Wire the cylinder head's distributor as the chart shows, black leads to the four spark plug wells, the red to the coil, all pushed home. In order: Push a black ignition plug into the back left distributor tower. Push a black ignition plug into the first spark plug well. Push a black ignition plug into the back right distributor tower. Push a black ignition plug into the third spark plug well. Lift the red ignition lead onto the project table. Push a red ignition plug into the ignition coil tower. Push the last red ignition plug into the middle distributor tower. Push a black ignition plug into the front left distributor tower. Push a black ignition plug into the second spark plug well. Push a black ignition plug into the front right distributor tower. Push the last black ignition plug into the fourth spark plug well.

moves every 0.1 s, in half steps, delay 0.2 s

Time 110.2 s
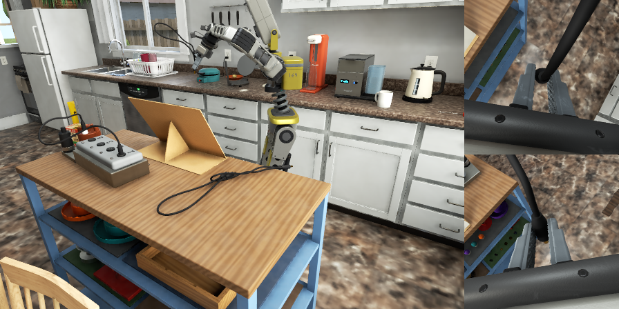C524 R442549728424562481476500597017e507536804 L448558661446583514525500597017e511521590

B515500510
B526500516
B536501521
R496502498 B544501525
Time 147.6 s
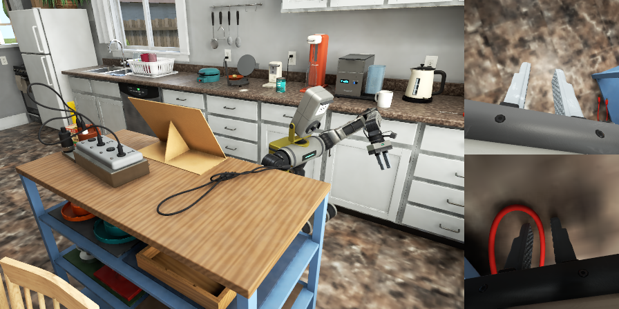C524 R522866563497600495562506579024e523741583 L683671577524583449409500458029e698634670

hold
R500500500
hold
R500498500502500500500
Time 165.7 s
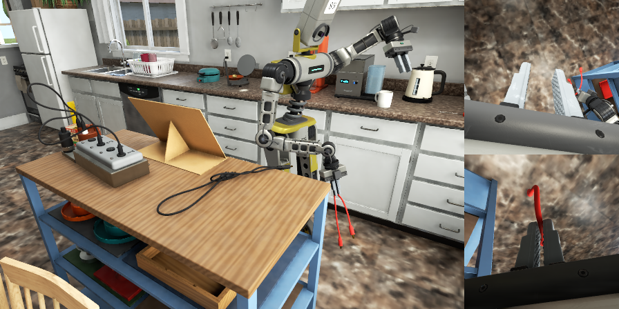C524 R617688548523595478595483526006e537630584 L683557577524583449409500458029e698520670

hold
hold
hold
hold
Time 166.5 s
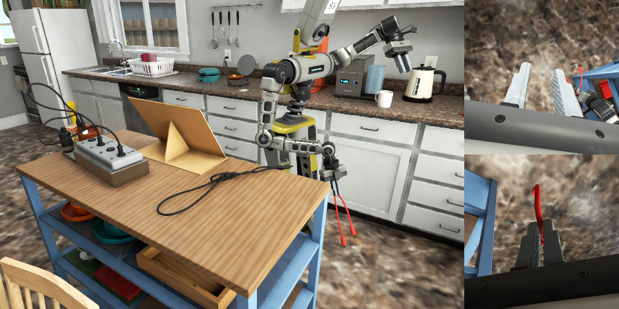C524 R617688548523595478595483526006e537630584 L683557577524583449409500458029e698520670

hold
hold
hold
hold
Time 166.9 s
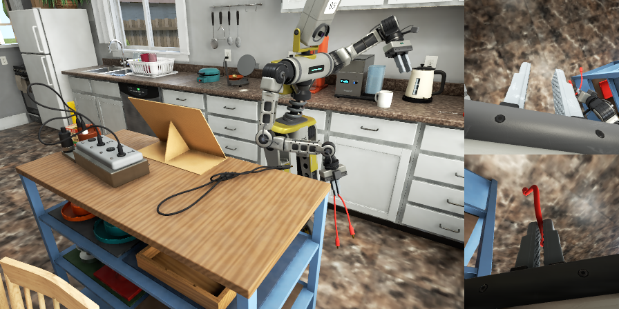C524 R617688548523595478595483526006e537630584 L683557577524583449409500458029e698520670

hold
hold
hold
hold
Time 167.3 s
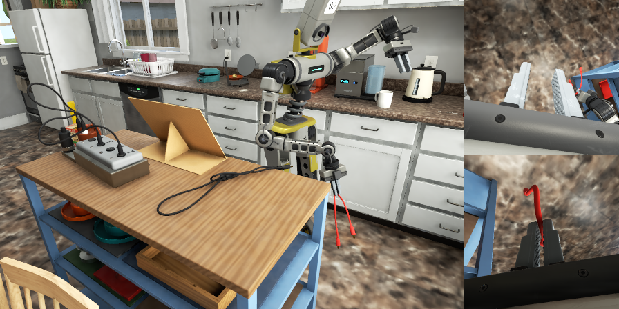C524 R617688548523595478595483526006e537630584 L683557577524583449409500458029e698520670

hold
hold
hold
hold
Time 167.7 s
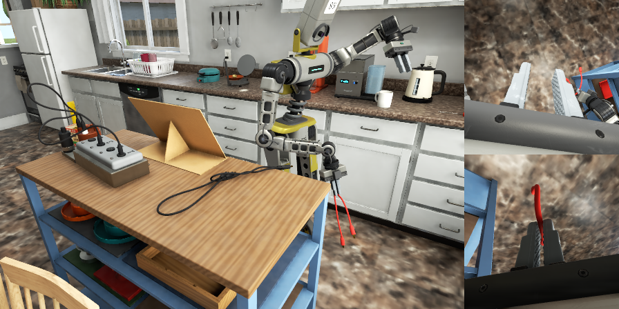C524 R617688548523595478595483526006e537630584 L683557577524583449409500458029e698520670

hold
hold
hold
hold
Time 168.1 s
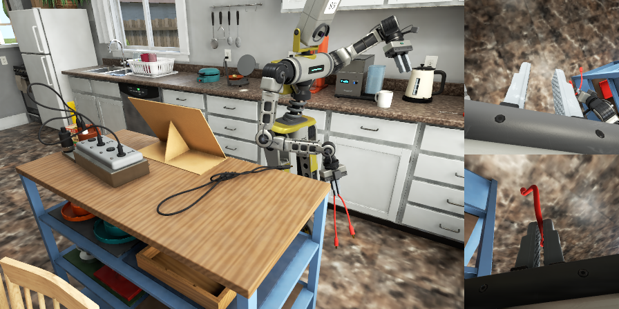C524 R617688548523595478595483526006e537630584 L683557577524583449409500458029e698520670

hold
hold
hold
hold
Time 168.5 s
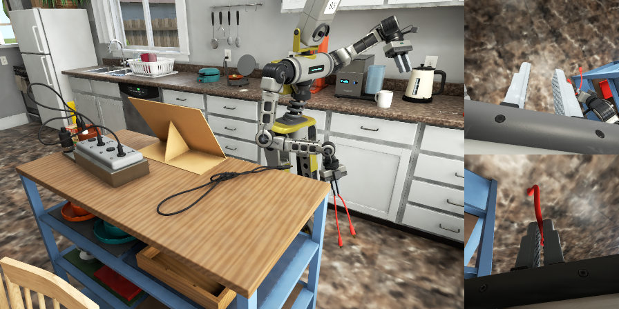C524 R617688548523595478595483526006e537630584 L683557577524583449409500458029e698520670

hold
hold
hold
hold
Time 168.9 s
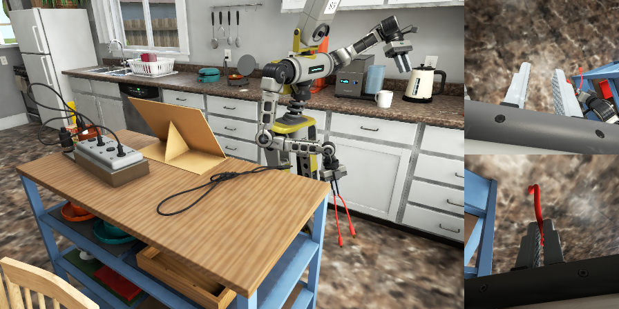C524 R617688548523595478595483526006e537630584 L683557577524583449409500458029e698520670

hold
hold
hold
hold
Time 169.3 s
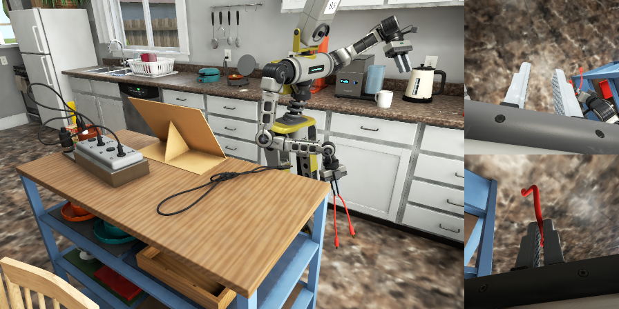C524 R617688548523595478595483526006e537630584 L683557577524583449409500458029e698520670

hold
hold
hold
hold
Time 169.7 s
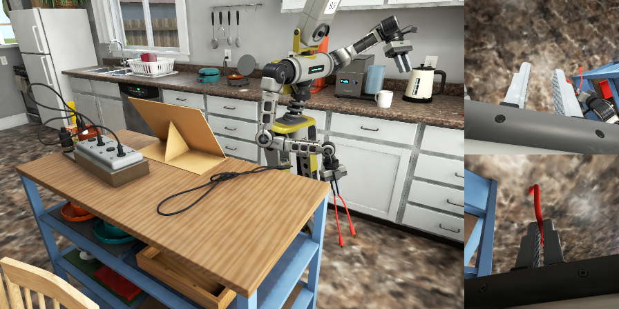C524 R617688548523595478595483526006e537630584 L683557577524583449409500458029e698520670

hold
R504488498498500500500
R510472495496498500500
R519452490492498499500
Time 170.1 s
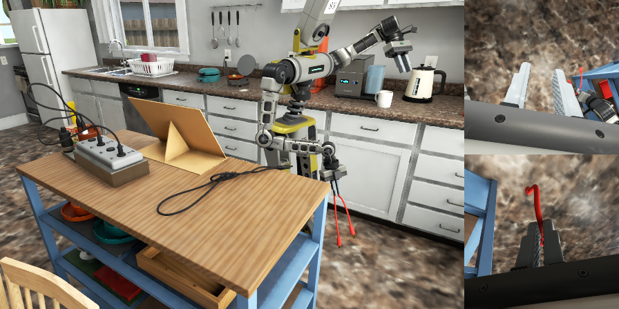C524 R617688548523595478595483526006e537630584 L683557577524583449409500458029e698520670

R525434486488496497500
R533416483484496495500
R537404483481494494500
R539398483481494494500
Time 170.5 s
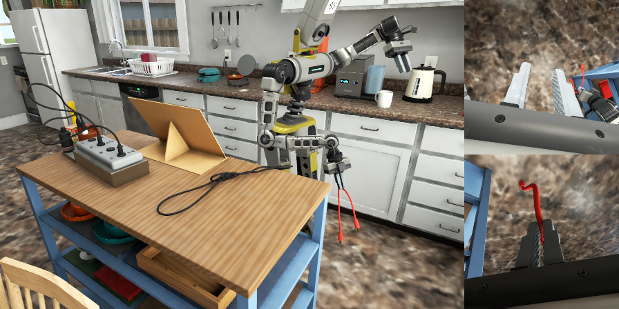C524 R621676546525593472594483529006e538630583 L683557577524583449409500458029e698520670

R538398481482496496500
R538398479482496496500e541492466
R536398479482494496500
R532398479482494496500
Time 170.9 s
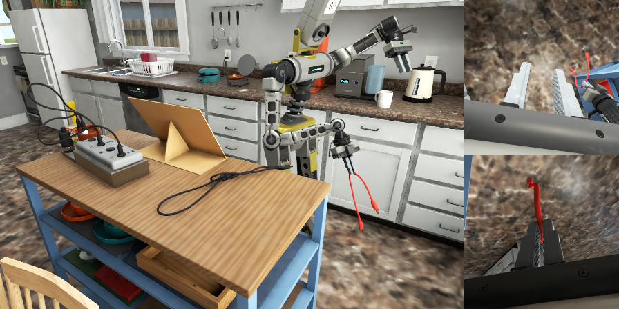C524 R629654542530587461592484535006e545630579 L683557577524583449409500458029e698520670

R528398479484496495500
R516398476484496499500
R503400472484494501500
R489400467486496503500e528468449
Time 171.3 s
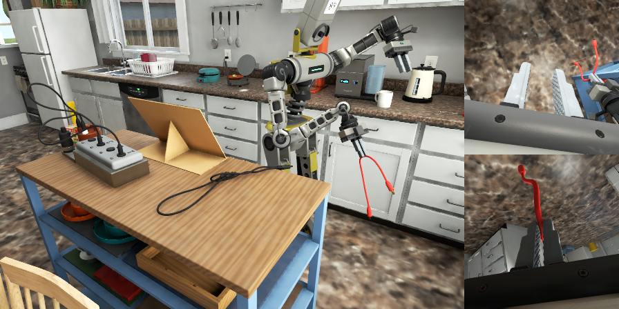C524 R636632538534581452590486540006e555627571 L683557577524583449409500458029e698520670

R479404468488496505500
R480424474490496505500
R484444479492498503500
R486454483494500503500e509476469
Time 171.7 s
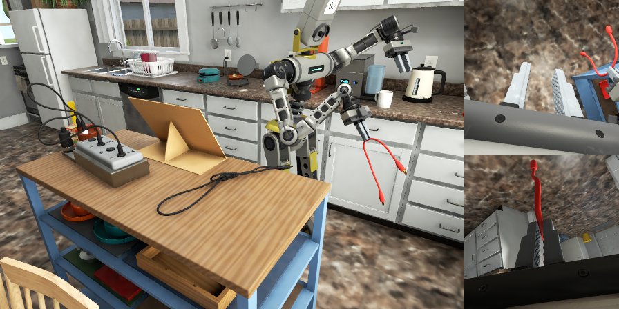C524 R633612531534576445589492545006e562620561 L683557577524583449409500458029e698520670

R491452485494498503500e479436420
R484440479492496505500e456392383
R473420468490498505500e452368386 L498500498
R469408465490496505500e458370413
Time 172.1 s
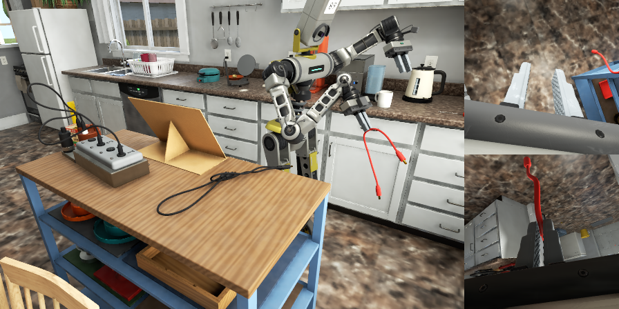C524 R631601528533574442588497547006e562612551 L683556577524583449409500458029e698520670

R469402465491496507500e466382439
R463412465493496509500e460396457
R450428462493496511500e443406471
R434450460495494514500e418416483
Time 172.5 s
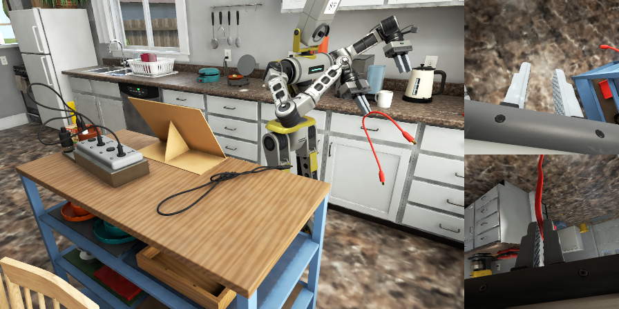C524 R624581520531571437587505549006e553585532 L683557577524583449409500458029e698520670

R420472459500494518500e399424497
R410488458502496520500e392440510
R404496456504496522500e401462521
R400500455504494522500
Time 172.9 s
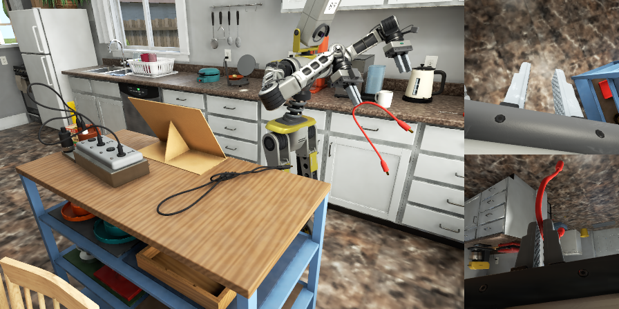C524 R609572512525573437584516552006e537567528 L683557577524583449409500458029e698520670

R398502455504494522500
R398504457504496524500
R400500457504496524500
R400500457502496524500
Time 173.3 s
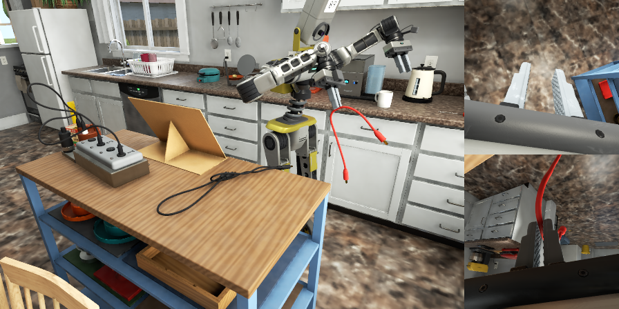C524 R588573502515579440578528556006e516561533 L683557577524583449409500458029e698519670

R398500455502494524500
R398500455504494522500
R398500457504496522500
R406500460502496522500e468498529
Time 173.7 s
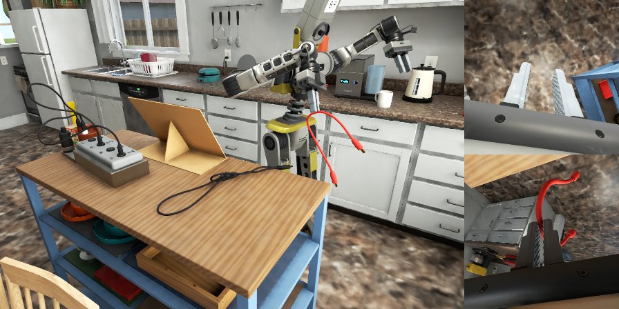C524 R566573492503582442570539560006e503558541 L683557577524583449409500458029e698519670

R419498465502496520500
R437498471501496514500
R458498482501498510500
R477500490
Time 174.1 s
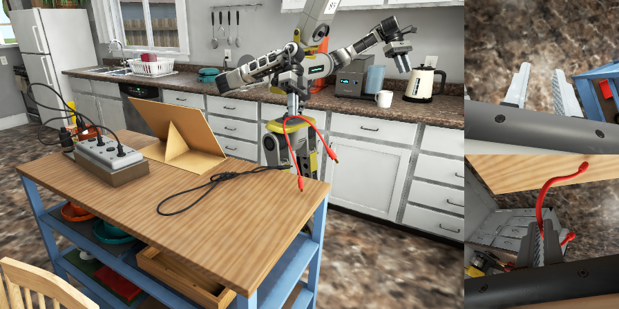C524 R547573484493583444561547563006e495557548 L683557577524583449409500458029e698520670

hold
hold
hold
hold
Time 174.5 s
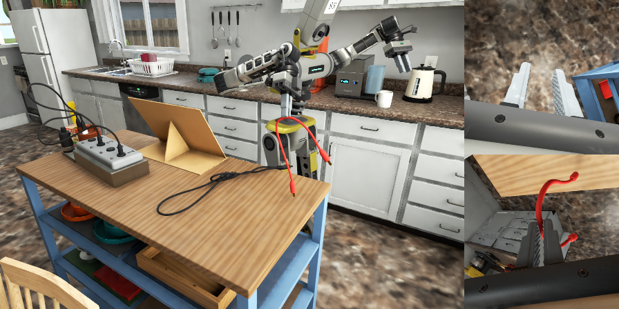C524 R543573482491583444560549564006e494557550 L683557577524583449409500458029e698520670

R500500500
hold
hold
hold
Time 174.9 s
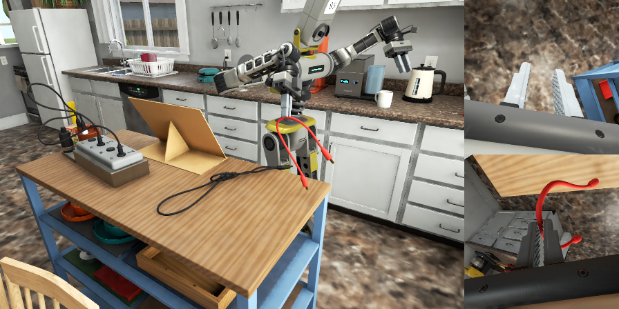C524 R543573482491583444560549564006e494557550 L683557577524583449409500458029e698520670

hold
hold
hold
hold
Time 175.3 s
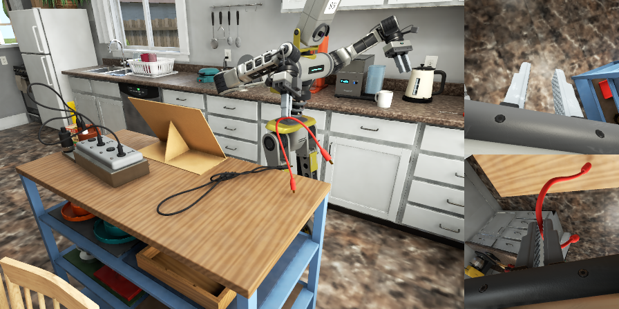C524 R543573482491583444560549564006e494557550 L683557577524583449409500458029e698520670

hold
hold
hold
hold
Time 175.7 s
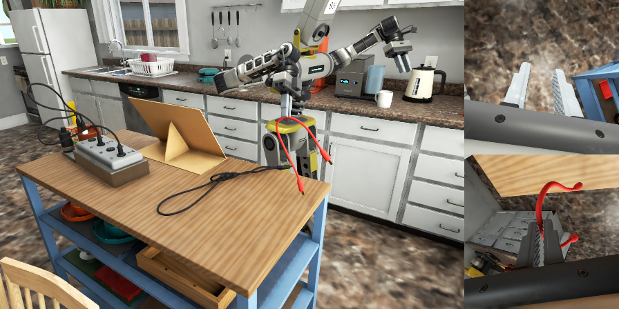C524 R543573482491583444560549563006e494557550 L683557577524583449409500458029e698520670

hold
hold
hold
hold
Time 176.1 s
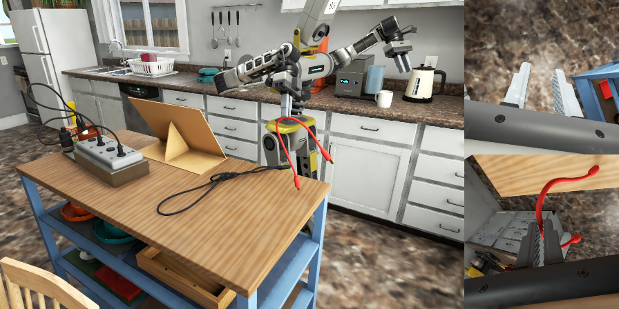C524 R543573482491583444560549563006e494557550 L683557577524583449409500458029e698520670

hold
hold
hold
hold
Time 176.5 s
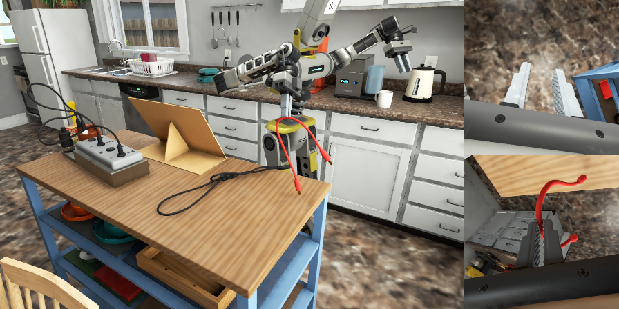C524 R543573482491583444560549563006e494557550 L683557577524583449409500458029e698520670

hold
hold
hold
hold
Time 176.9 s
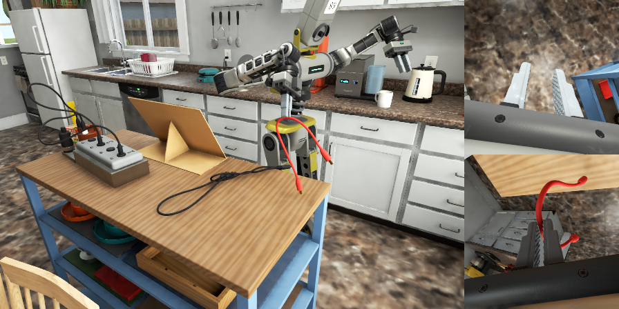C524 R543573482491583444560549563006e494557550 L683557577524583449409500458029e698520670

hold
hold
hold
hold
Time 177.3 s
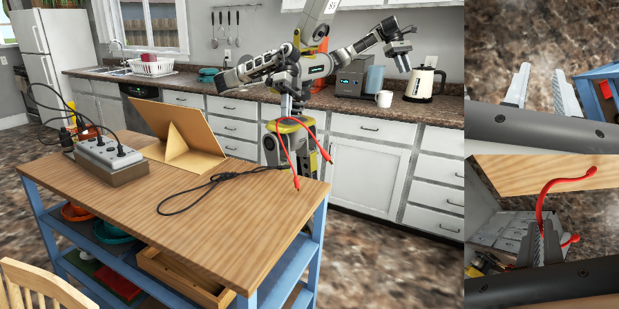C524 R543573482491583444560549563006e494557550 L683557577524583449409500458029e698520670

hold
hold
hold
hold
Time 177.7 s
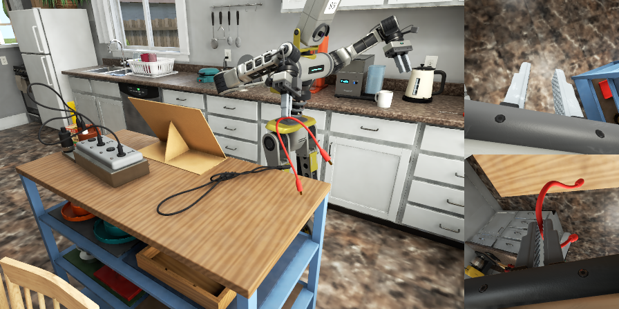C524 R543573482491583444560549563006e494557550 L683557577524583449409500458029e698520670

hold
hold
hold
hold
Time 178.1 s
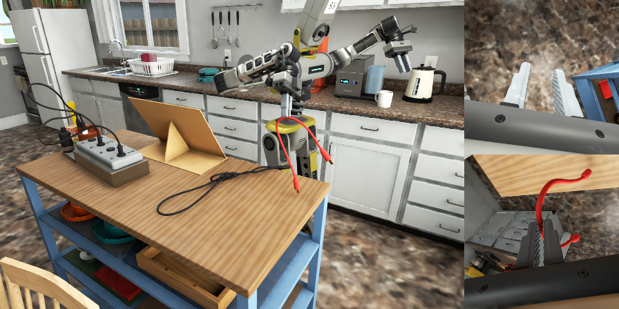C524 R543573482491583444560549563006e494557550 L683557577524583449409500458029e698520670

hold
hold
hold
hold
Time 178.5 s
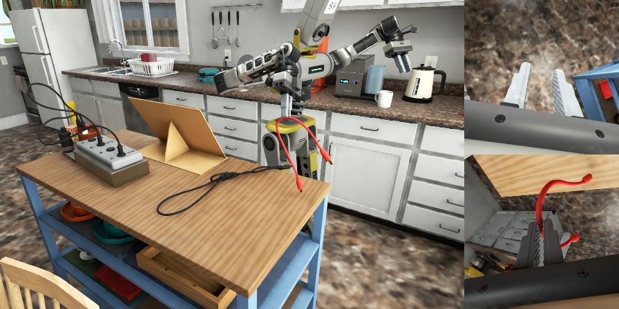C524 R543573482491583444560549563006e494557550 L683557577524583449409500458029e698520670

hold
hold
hold
hold
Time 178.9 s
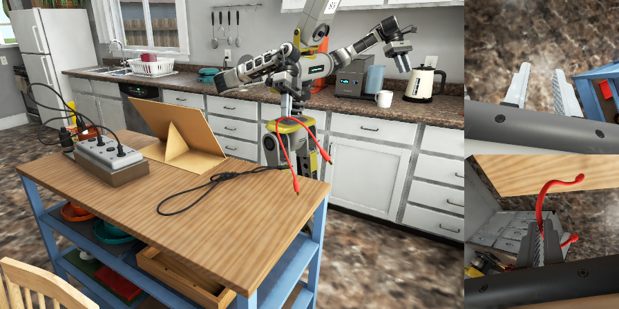C524 R543573482491583444560549563006e494557550 L683557577524583449409500458029e698520670

hold
hold
R498500502
R492506503502496504500
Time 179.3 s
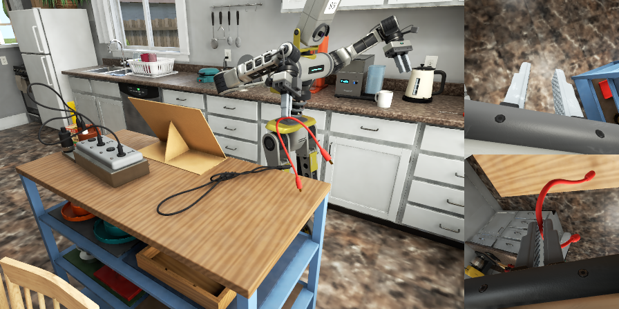C524 R543573482491583444560549563006e494557550 L683557577524583449409500458029e698520670

R482512506505494506500
R467522511509490509500
R455530514511484513500
R449536511511482513500
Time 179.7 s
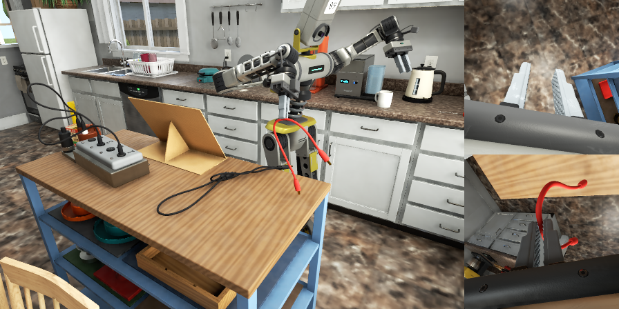C524 R540575483490584446556549566006e492556551 L683557577524583449409500458029e698520670

R452540502511484511500
R457544490509486509500
R462546481509488507500
R464548477508490505500
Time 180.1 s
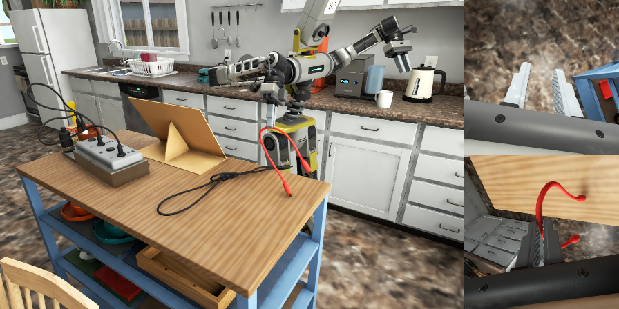C524 R529584483488587452541548577006e486553559 L683557577524583449409500458029e698520670

R464548475507490505500
R464546475507488505500
R466546475507488505500
R465548473506488503500
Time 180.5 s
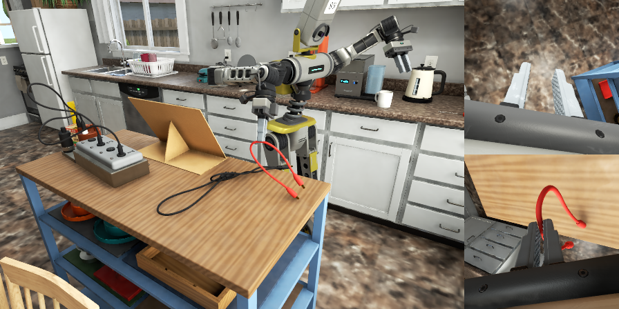C524 R522593479488589456534545583006e485552560 L683557577524583449409500458029e698520670

R467548473506490503500
R468548475507490505500
R468548477505490506500
R470548479504492504500
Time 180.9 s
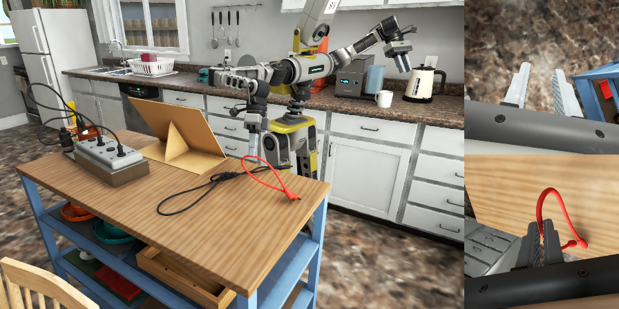C524 R515604473489591460525542587006e486553559 L683557577524583449409500458029e698520670

R472548478504492504500
R472548478504492504500
R472550478504494502500
R474550478504494502500
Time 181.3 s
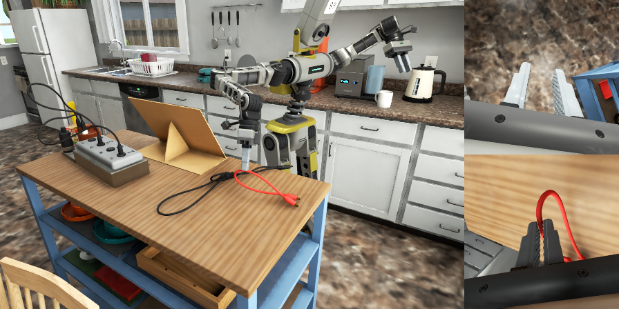C524 R509614468488592463518539590006e488555556 L683557577524583449409500458029e698520670

R474548478504494504500
R474548478504492504500
R474548478504494502500
R478546482504494502500
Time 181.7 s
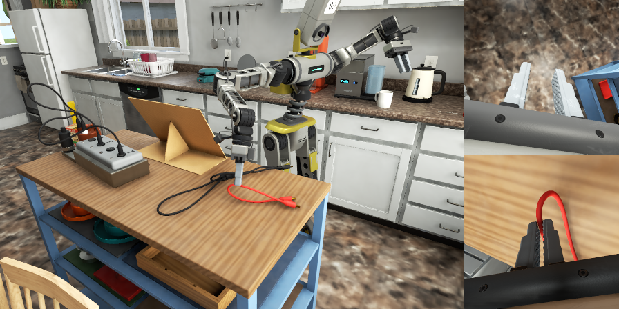C524 R503625463488593466513536593006e492558551 L683557577524583449409500458029e698520670

R483544485
R489538491500498502500
R493532495
R496524496
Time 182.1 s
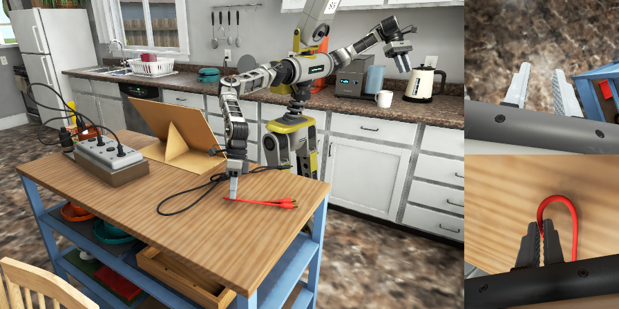C524 R498635459489594467509534594006e496563547 L683557577524583449409500458029e698520670

R498514498500500500513
R500506500
hold
hold
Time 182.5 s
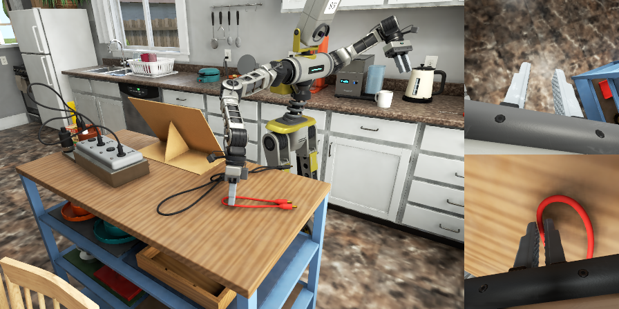C524 R498639459489594467509534594019e498566546 L683557577524583449409500458029e698520670

hold
R502490504
R503478508
R505458514
R512444519498500500504
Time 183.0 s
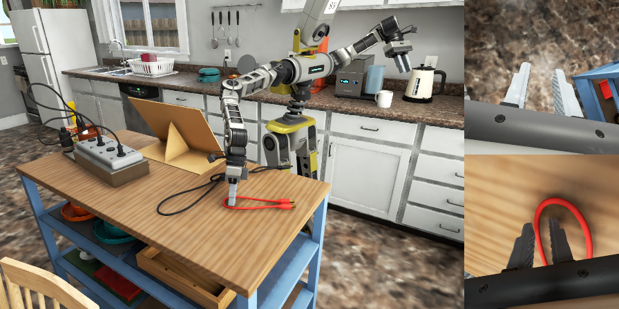C524 R498639459489594467509534594019e498565546 L683557577524583449409500458029e698520670

R522432526494502499500
R535426529490504497503
R549422534486506497500e464470541
R559422535482506496500
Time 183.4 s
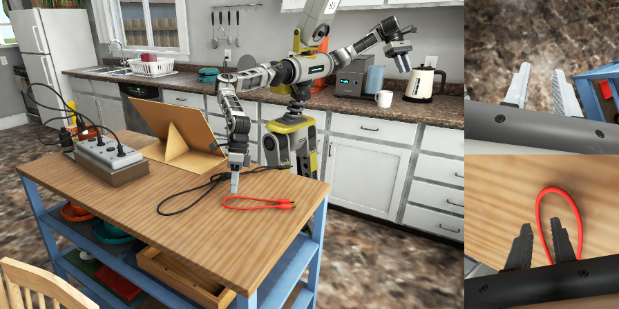C524 R501627463489593465509536593023e492559551 L683557577524583449409500458029e698520670

R563420535479506494500
R561420537481508494504
R559422535482508496500
R555428531482506496500
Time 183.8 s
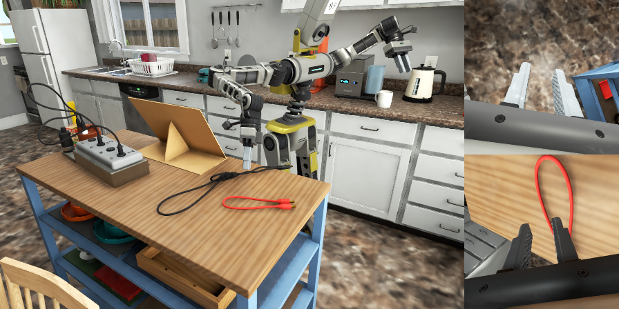C524 R512610471490588454514547587026e485553560 L683557577524583449409500458029e698520670

R544444522486504495500
R527464516492502497500
R513484507
hold
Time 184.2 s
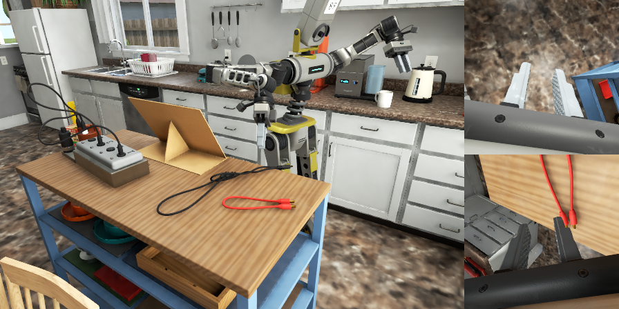C524 R524595478490582443520558579030e483550564 L683557577524583449409500458029e698520670

hold
hold
hold
R504498498498500500500
R509494491494500499500
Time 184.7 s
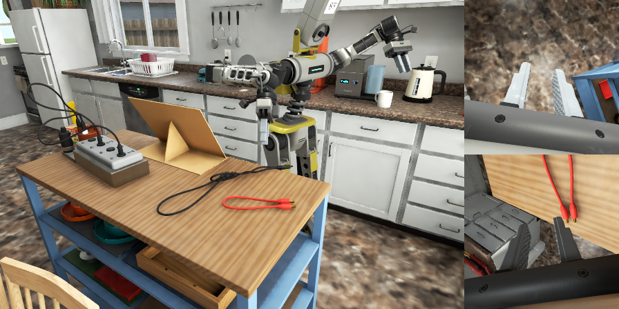C524 R525593478491581442521559578030e483550565 L683557577524583449409500458029e698520670

R516486480488498497500
R527478469482494496500
R539470462475492494500
R548458458469488491500
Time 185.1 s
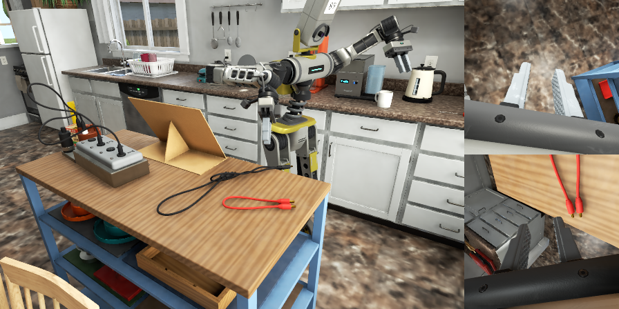C524 R528591476492577437521563575030e483551564 L683557577524583449409500458029e698520670

R560446454463484489500e509516483
R574432453459482488500
R588420456454478484500
R601410465450472482500
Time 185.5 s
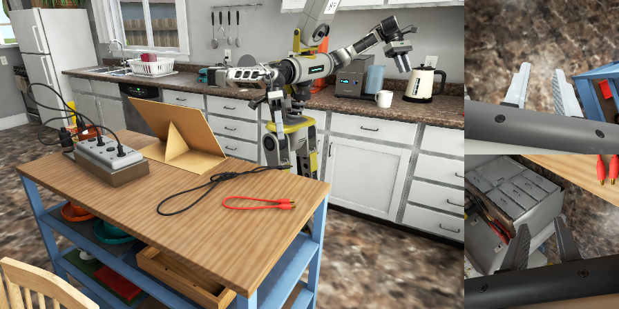C524 R539581466504560420520578560030e485553561 L683557577524583449409500458029e698520670

R615396480448466481500
R626386497446460481500
R636378520444454483500
R645378545444446485500
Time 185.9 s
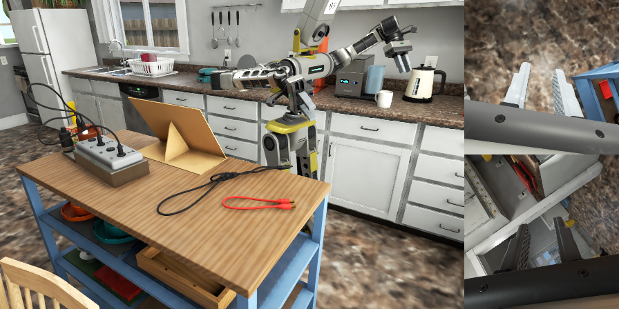C524 R562560460529526408521592533030e489556555 L683557577524583449409500458029e698520670

R647382573445440487500
R646390602447436491500e531506467
R642406628448434499500e535498467 Le500496500
R634426649448432507500e537496465
